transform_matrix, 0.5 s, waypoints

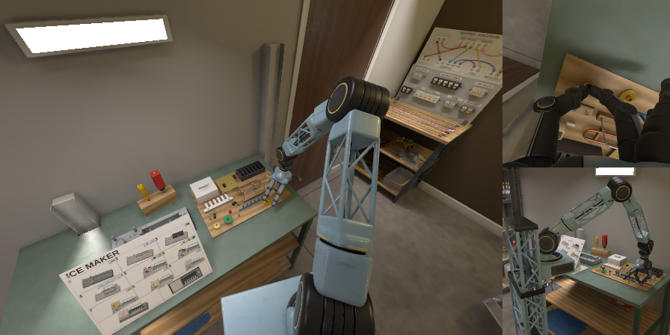R 693 -162 53, 0 0 -100, -62 79 0, 0, tips 0 -8 174, 30 125 156, 0 15 179, -30 125 156. Base. Camera 21 183 928, 70 -17 -69, -24 -97 0
matrix: -0.786 -0.618 0.001 0.693 -0.618 0.786 0.004 -0.162 -0.004 0.002 -1.000 0.053; gripper: 0.000; thumb: 0.000 -0.008 0.174; index: 0.030 0.125 0.156; middle: 0.000 0.015 0.179; ring: -0.030 0.125 0.156
base: 0.000 0.000 0.000

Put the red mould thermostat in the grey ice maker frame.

matrix: -0.748 -0.663 0.006 0.680 -0.663 0.748 0.004 -0.067 -0.007 -0.001 -1.000 0.114; thumb: 0.000 0.000 0.170; index: 0.030 0.125 0.157; middle: 0.000 0.004 0.175; ring: -0.030 0.125 0.157
